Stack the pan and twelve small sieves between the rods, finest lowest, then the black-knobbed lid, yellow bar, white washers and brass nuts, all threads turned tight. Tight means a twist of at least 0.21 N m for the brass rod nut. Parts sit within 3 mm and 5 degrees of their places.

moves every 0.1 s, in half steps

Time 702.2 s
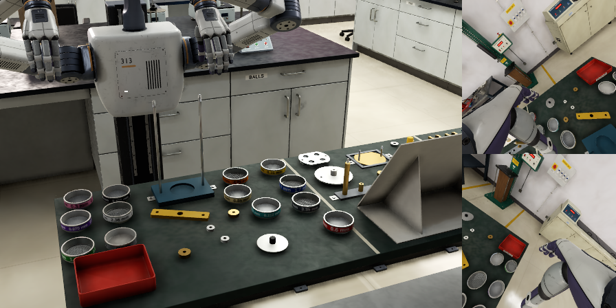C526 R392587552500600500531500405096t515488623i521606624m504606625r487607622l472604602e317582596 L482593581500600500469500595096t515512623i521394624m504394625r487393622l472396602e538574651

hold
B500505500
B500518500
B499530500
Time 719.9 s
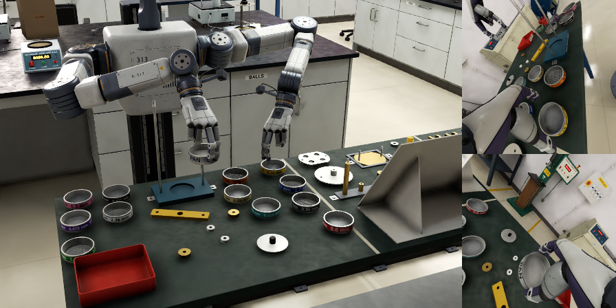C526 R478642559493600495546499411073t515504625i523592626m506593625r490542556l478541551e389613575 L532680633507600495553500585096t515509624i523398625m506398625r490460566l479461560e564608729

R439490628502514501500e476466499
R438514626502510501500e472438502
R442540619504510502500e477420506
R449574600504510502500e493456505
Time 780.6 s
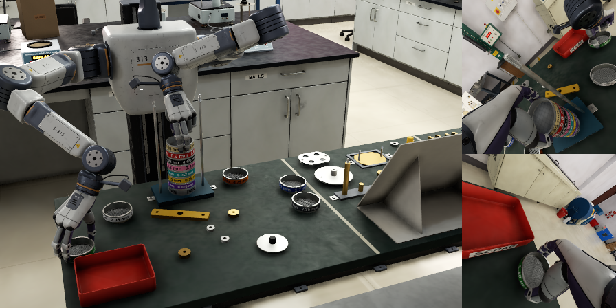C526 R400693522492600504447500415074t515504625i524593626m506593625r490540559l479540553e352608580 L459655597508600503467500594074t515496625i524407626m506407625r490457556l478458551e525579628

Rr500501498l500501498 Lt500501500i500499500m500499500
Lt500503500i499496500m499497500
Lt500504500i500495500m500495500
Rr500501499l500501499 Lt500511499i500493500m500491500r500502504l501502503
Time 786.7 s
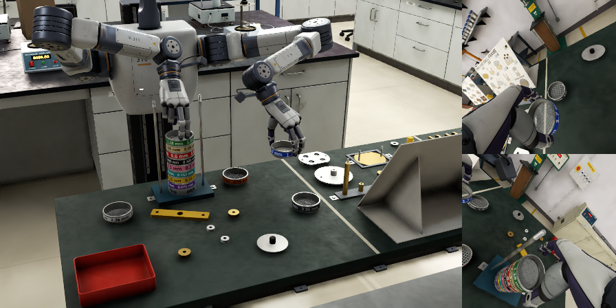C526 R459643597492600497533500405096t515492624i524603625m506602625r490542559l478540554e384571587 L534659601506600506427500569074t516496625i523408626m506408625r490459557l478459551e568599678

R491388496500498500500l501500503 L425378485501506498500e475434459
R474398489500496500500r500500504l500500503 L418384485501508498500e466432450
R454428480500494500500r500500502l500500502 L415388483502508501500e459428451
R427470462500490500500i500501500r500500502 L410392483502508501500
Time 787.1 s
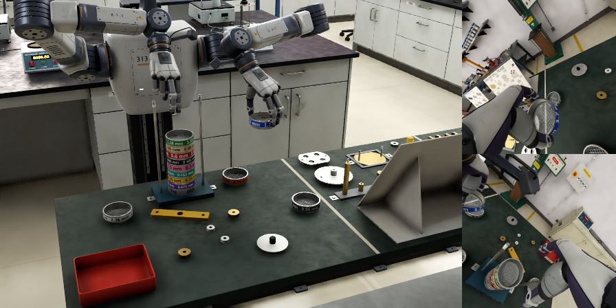C526 R453624594492600497536500407096t515491624i524602626m506603625r490541564l478540558e371565591 L517635598506600506431500572074t516496625i523408626m506408625r490458556l478458551e562584668

R407510450500488500500r500500502e377542502 L406394483500510500500
R398548441500488500500r500500502l501500501e370564501 L398400486500514500500
R401574438500488500500e375580506 L392406489500518500500
R414596438500490500500e394588508 L386420496502522501500
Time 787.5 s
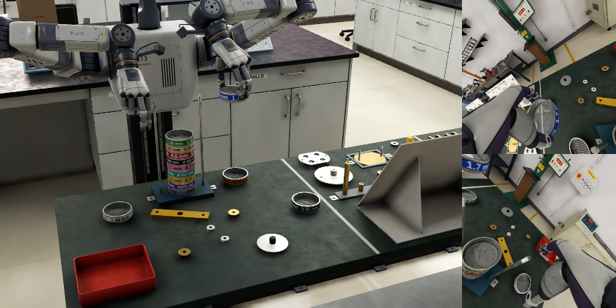C526 R432635581493600496544500410095t515491624i524601626m506603625r490541566l479540559e345577592 L495614595507600505439501580074t516496625i523408626m506408625r490458556l478458551e549570658

R427610440500494500500 L378438498502526501500
R441620442 L373464505500530500500
R450624447499498502500l500499501 L374490507500532500500
R458626453e468568507 L391522509499530502500e443486457
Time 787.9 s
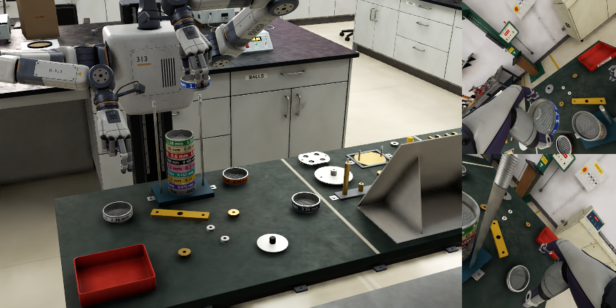C526 R420660570492600496547501412095t515491624i524601626m506603625r490541566l479539560e330596593 L469608596509600504458500591074t516496625i523408626m506408625r490458556l478458551e534562648

R467622462498498499500e479556503 L416550508499524502500e457500461
R482598478 L453580506499514502500t499480499m501511499r500499500e476518464
R494570490 L479598503501508503500e489530463
R500536496 L493588501
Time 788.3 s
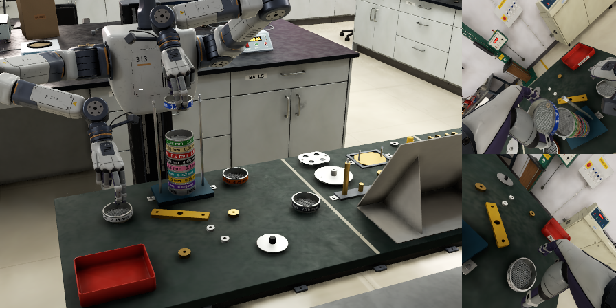C526 R416679566492600496547500412095t515491624i524601626m506603625r490541566l479539560e328605593 L459626597508600503467500594074t515497625i524408626m507408625r490457556l478458551e528564640

L499564502
R500500500500500500500 L499534502
hold
hold
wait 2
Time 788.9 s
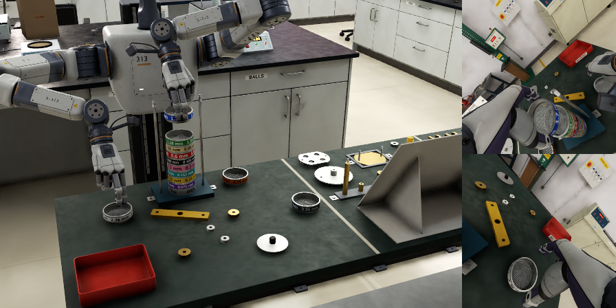C526 R416679565492600496547500412095t515491624i524601626m506603625r490541566l479539560e328606593 L459632597508600503467500595074t514497625i524408626m507408625r490457556l478458551e527568637

R502514501 L501514498t501480500
R501532503 L499530497
R501550503 L499544497
R500556500t500507501i500497500m500494500 L499546497
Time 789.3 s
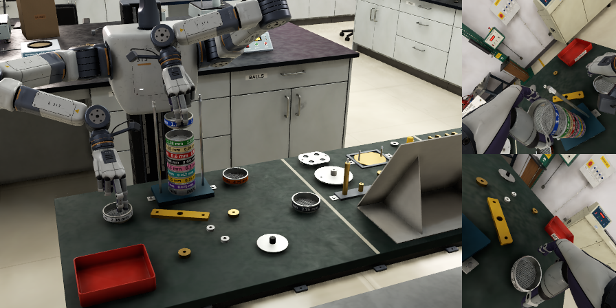C526 R416685566492600496547500412095t515491624i524601626m506603625r490541566l479539560e329609592 L459637597508600503467500595074t514497625i524408626m507408625r490457556l478458551e527570634

R500548500t500512501i500491500m500488500 L498538499
R499532502t500511500m500488500 L500522500
R499516502t500502499m500495500 L500514500
Rt500499500i500505499 L500512500t502480500
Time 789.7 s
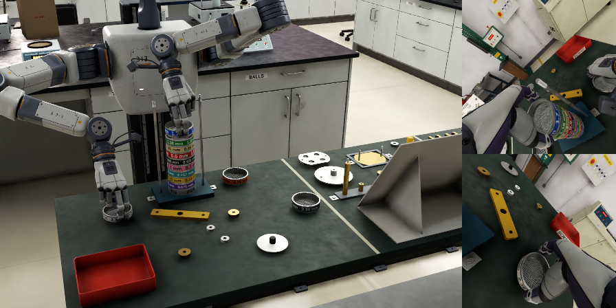C526 R416692566492600496547500412077t515501624i524593626m506593625r490541566l479539560e330613591 L459643596508600503467500594074t515497625i524408626m507408625r490457556l478458551e526573632

Rt500509501i499501501m500495500r500500498l500501498 L500512500
R500502500t500518501i499496501m500491499r500500497l501500497 L500510500
Rt500521500i499492501m500490499l501501497 L500506500
Rt501520500i500492501m500487499r500500497l501501497
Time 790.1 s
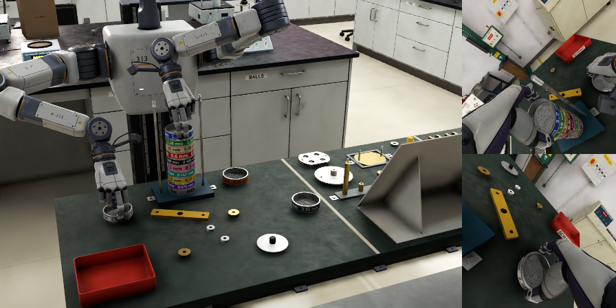C526 R416693566492600496547500412074t515503625i523593627m506592625r490541564l479539557e330613591 L459645597508600503467500595074t516497625i524408626m507408625r490457556l478458551e526574631

Rt501520499i500493500r500500497
Rl500500498
Rr500500497l500500498 Lt501485500i499506501m500508500
Rm500487499l500500498 L500500500t500495500i500502500m500503500
Lt500501500i500499500m500499500
Rr500501497l500501498 Lt500503500i500497500m500497500
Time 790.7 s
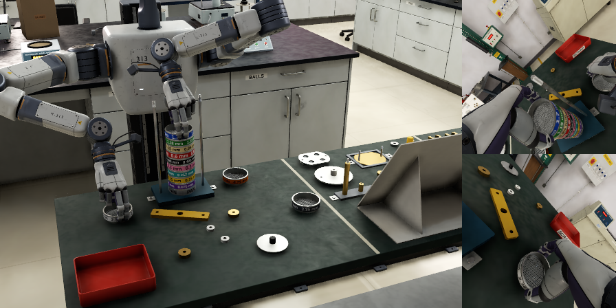C526 R416693566492600496547500412074t515504625i524593626m506592625r490540559l479540553e330613591 L459645597508600503467500594076t516498625i524407626m507407625r490457556l478458551e526574631

Lt500505500i500495500m500495500
Lt500509500i500492500m500491500r500501502l500502504
Lr500502506l500501503
Rr500501499l500501499 Lt499505500m500496500r500501504l501502506
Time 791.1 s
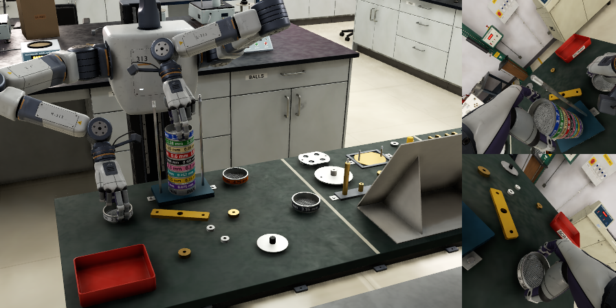C526 R416693566492600496547500412074t515504625i524593626m506592625r490541557l478541552e330613591 L459645597508600503467500594094t516507624i524398626m507398625r490458559l478460553e526574631

Ll501501503
Lr500500502l500500502
L500496500l500500502
L500476500e498482513
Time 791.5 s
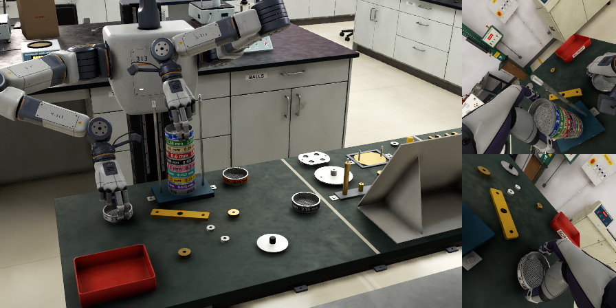C526 R416693566492600496547500412074t515504625i524593626m506592625r490542556l478542551e330613591 L459645597508600503467500595096t515508624i524398626m507398625r490459562l478460557e526574631

R500496500 L501450498r500500502
R500476500e496484503 L502430496l500500502e503482517
R500450500e492470507 L509426491r500500502e511474528
R501414498e487454514 L527442471
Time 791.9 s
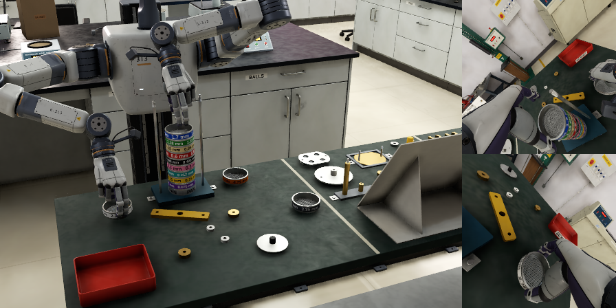C526 R416688566493600496547500412074t516504625i524593626m506592625r490542556l478542551e329610591 L460632595508600503467500594096t515508624i524398626m507398625r490459564l478461559e528569636

R504386500 L547462449r500501501
R512370499 L571492428r500501501l501500500
R519366498 L593514414500502500500
R530368499502502501500e519434503 L610534425
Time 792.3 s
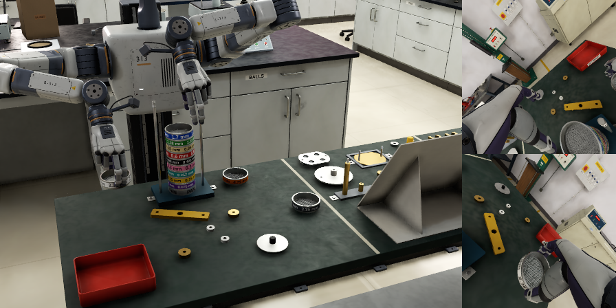C526 R418662566493600496547500412074t516504625i524593626m506592625r490542556l478542551e327599595 L473629582508600503468499595096t515508624i524398626m507398625r490460566l479461560e537573640

R538368499e533428496 L620544445e568546538
R550368502499502502500e546426492 L629552468e571546550
R558374504499504502500e559428489 L630554484e572550558
R567382508500504500500e570428490 L630558494e569552565
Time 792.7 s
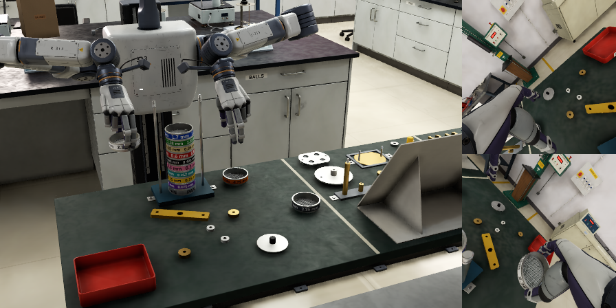C526 R428635566492600496545500411074t516504625i524593626m506592625r490542556l478542551e336584593 L500639573508600503468499595096t515508624i524398626m507398625r490460566l479461560e552583650

R574386518500504500500e576428495 L629560501e562552568
R576396540500506500500e582428500 L626562506e555550569
R579408561500510500500e588428507 L625564508e550550567
R575434583500510500500e589430514 L620572510e537548560
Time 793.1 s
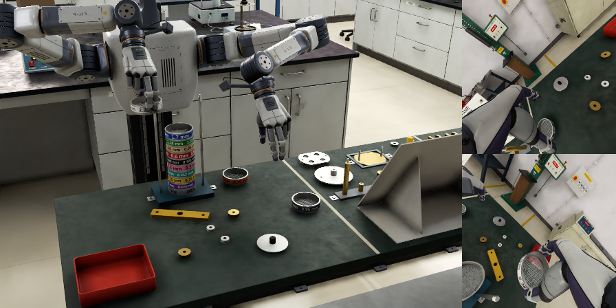C526 R444613574492600496541500409074t516504625i524593626m506592625r490542556l478542551e353569593 L527652574508600503468499595096t515508624i524398626m507398625r490460566l479461560e563594664

R571460597500510500500e586438520 L614582509e530548553
R560492592500510500500e581452517 L597594507498502499500e521546539
R546522574500508500500e568470511 L573596505
R531558551501506498500e554492500 L545584504
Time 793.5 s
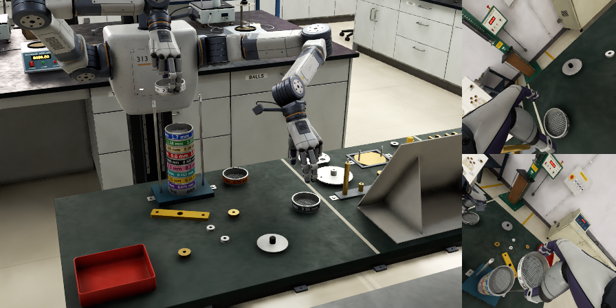C526 R457610592491600496534499406074t516504625i524593626m506592625r490542556l478542551e370558597 L547671575508600503469500595096t515508624i524398626m507398625r490460566l479461560e568603672

R519580534 L520562501
R507576517 L505532498
R502558505502500501500 L498512499
R499532502
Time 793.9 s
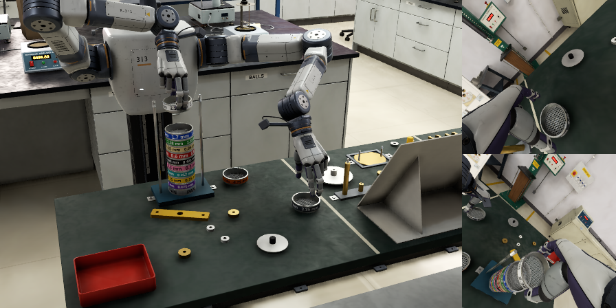C526 R459625597492600497533500406074t516504625i524593626m506592625r490542556l478542551e377561594 L550680575508600502469500595096t515508624i524398626m507398625r490460566l479461560e568607672

R500512500
hold
hold
R500514500 L499514497
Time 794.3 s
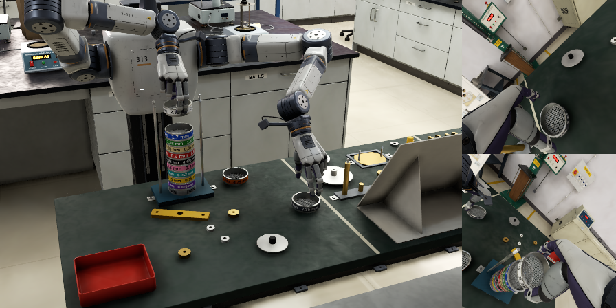C526 R459627597492600497533500406074t516504625i524593626m506592625r490542556l478542551e378562593 L550680576508600502469500595096t515508624i524398626m507398625r490460566l479461560e568607672

R500530500 L499532497500498500500
R498544499 L500550500
R500546500e513512491 L501554498t500494500i500503500m500506500
R500538500t499519500i499493501m501487499r500501500e512508495 L500546500t500488500i500509500m500512500
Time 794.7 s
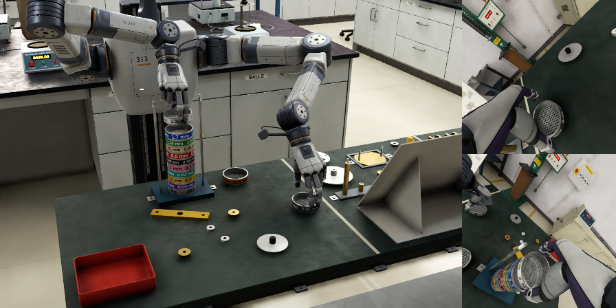C526 R459635597492600497533500406074t516504625i524593626m506592625r490542556l478542551e380564591 L550688575508600502468500595093t515507624i524400626m507399625r490460566l479461560e568611670

R499524502 L499532502i500509499m500511500
R500516500 L499516502t500496500i500507499m500505500
R500512500 Lt500499500i500498500m499500500
R500512500 Lt500490501i500501501m500504500r500500499l500500499
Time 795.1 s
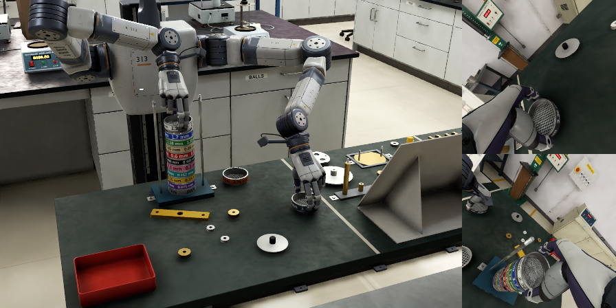C526 R459639597492600497533500406074t515503625i523592626m507592625r490543556l478542551e381566590 L550693575508600502468500595077t515500624i524407625m506407625r490460566l479461560e568612669

R500510500 Lt501481500i499506501m500508500r500500497l500500497
Lt501475499i499511501m500512499
R500502500 Lt501477499r500500497l501500497
Rt501520500m500487499 Lm500513499r500500497
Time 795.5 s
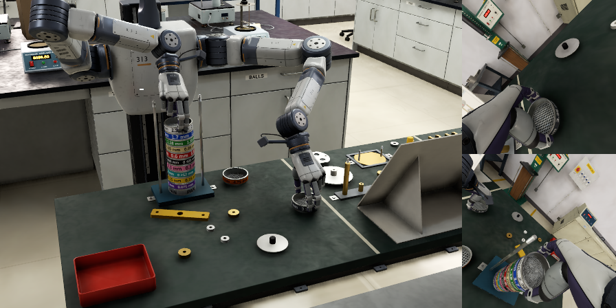C526 R459640597492600497533500406074t515503625i523592626m507592625r490543556l478542551e382566590 L550693575508600502468500595073t515496625i524408626m506407625r491460563l479461556e568612669

Ll501499498
Rt501515500i499495500m500490499 L501496498r500500497l500500498
Rt500505500i500498500m500497500 L501478498
Rt500499500i500501500m500501500 L498450499r499499497l500500498
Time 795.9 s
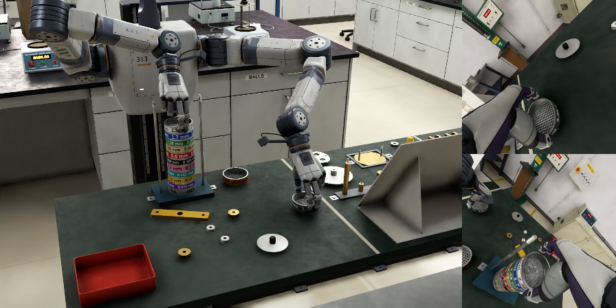C526 R459640597492600497533500406074t515503625i523592626m506592625r490543556l478542551e382566590 L550691575508600502468500595073t515496625i524408626m506407625r491460559l479460554e568612669

Rt500497500i500503500m500503500 L488418501e502460514
R500496500t500496500i500505500m500505500 L476394504
R498474499t500491499i500506500m500511500r500498503l501498504 L458382504t500478499r500499499l500499499
R496446498500496500500i500505500m500508500r500497504l500499503 L441382507
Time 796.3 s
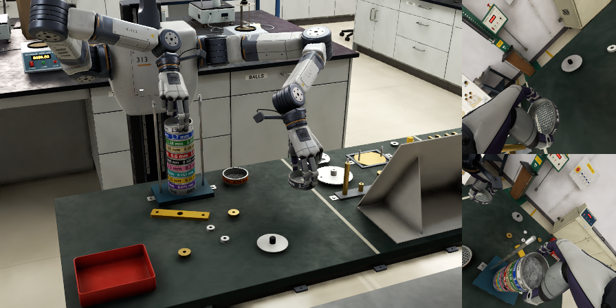C526 R459638597492600498533500406086t515497625i524599626m507598625r490542557l478541552e381566590 L545671576508600502468501595073t515496625i524408626m506408625r490459557l479460552e568604672

R487420491498476499500m500504500r500499505l501498506 L425386508e488450488
R474408485499454497500t500498500i500501499r500499503l500499503 L418392509i499510500r500499499l500499499e482444478
R464416478502438496500l500500503 L410394507
R460434474501428498500r500500502l500500502 L406400510
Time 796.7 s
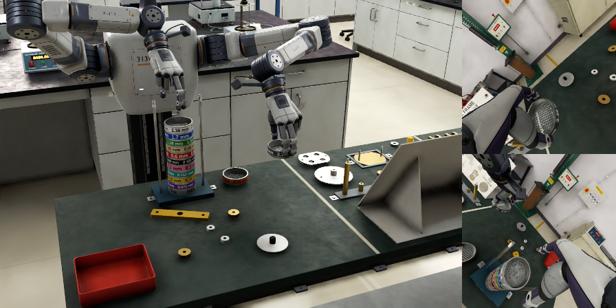C526 R455621594494600495559500419094t515491624i523598627m507602625r490540562l478540557e363566592 L529648578508600502468501595073t515496625i524408626m506408625r490458556l478458551e565593669

R459462469501424498500i500504499r500500502e391564496 L404404509
R461484465501422498500r500500502e406574496 L405406512
R461508461501422498500r500500502l501500501e421584493 L400408513
R460526458501424498500r500500502e442586492 L398414517
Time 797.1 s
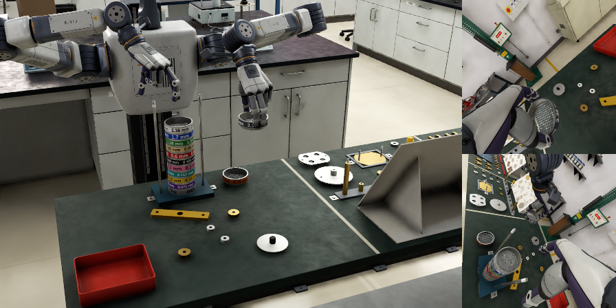C526 R447616587498600494593500462095t515492624i523602626m507602625r490540564l478540558e343581591 L508628580508600502468501595073t515496625i524408626m506408625r490458556l478458551e557581661

R465542454503424499500r500500502e459584489 L395418520
R466554452503422499500e478580487 L392424525
R468564451503424499500l500499501e492572485 L388436532
R468570451503424499500 L385452539502498501500t500479499i499509501m500512499r499499500
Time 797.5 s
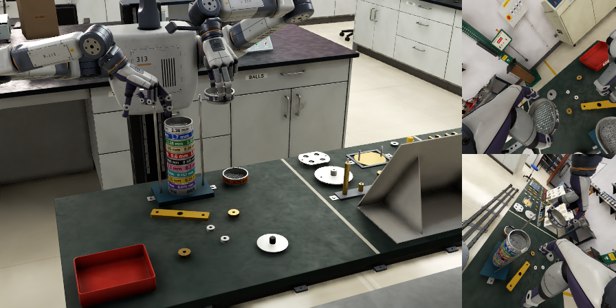C526 R439627577502600497599499517096t515492624i523602626m507602625r490540566l479539559e337598588 L485612586508600502468501595073t515496625i524408626m506408625r490458556l478458551e545568653

R468576451502426501500 L386476547e425446468
R469580449500426500500 L393500546e427456471
R471584450500426500500 L416530539
R471588450502426501500 L441552529
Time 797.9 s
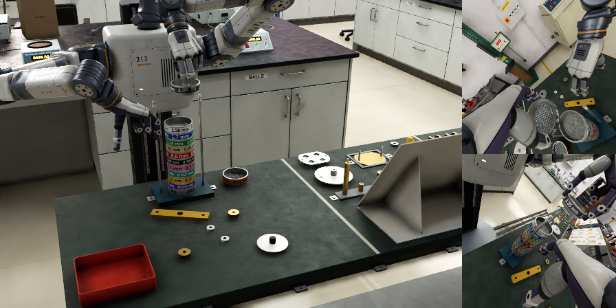C526 R432644567503600500576498565096t515492624i523602626m507602625r490540566l479539560e343610583 L463612595508600503467500594073t515496625i524408626m506408625r489457556l478458551e530559647

R474590449501428503500 L471558515t501478499i499510500
R475594450501430503500e565532476 L488552505500500500500
R475596455498434504500e566528479 L497530501
R477596460498440504500e561528485
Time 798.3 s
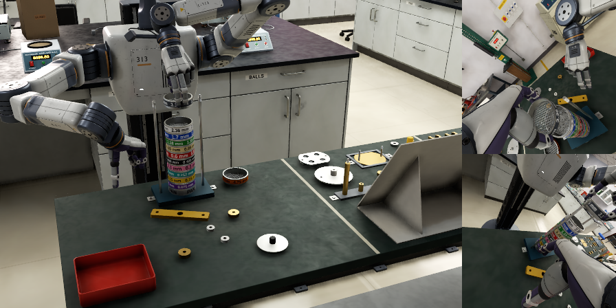C526 R427663557502600503535497594096t515492624i523602626m507602625r490540566l479539560e356618578 L459622597508600503467500594073t515496625i524408626m506408625r489457556l478458551e527561642

R483580472498458504500 L499500502
R490560484499476502500
R496532494497490501500
Lt500479499i499509501
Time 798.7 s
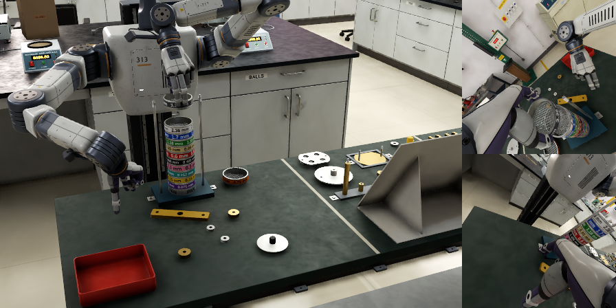C526 R424677553501600503515497599096t515492624i523602626m507602625r490540566l479539560e363623577 L459622597508600503467500594073t515496625i524408626m506408625r489457556l478458551e527561642

R500500500
hold
hold
Ri499501500m499493500
